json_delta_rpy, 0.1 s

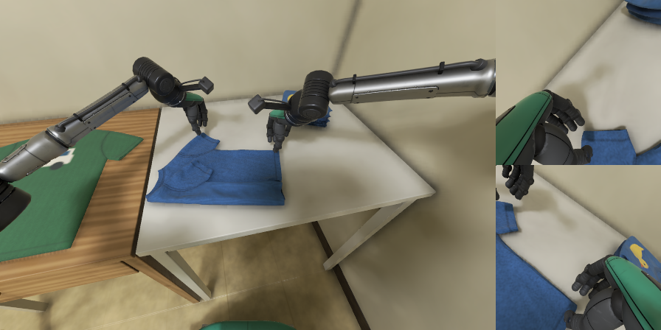R 597 -75 49, -2 7 -100, 99 15 -1, 30, tips 15 25 124, 21 69 125, 4 70 125, -13 70 122, -28 72 110. L 676 149 49, -2 -6 -100, -99 15 1, 29, tips 15 -25 124, 21 -69 125, 4 -69 125, -13 -70 122, -28 -72 109. Base. Head 0 34. Camera 186 0 406, 68 0 -74, 0 -100 0

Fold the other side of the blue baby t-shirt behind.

{"right": {"position": {"x": 1.6, "y": 0.2, "z": -5.1}}, "left": {"position": {"x": 2.6, "y": 0.0, "z": -5.2}, "grip": 0.32}}
